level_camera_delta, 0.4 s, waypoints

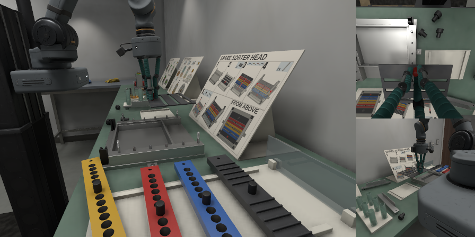R -100 124 693, 4 100 0, -83 3 55, 15. Base. Camera 248, -1 30 96, 100 2 0

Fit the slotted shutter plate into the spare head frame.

R467499382499500497485 B500500500
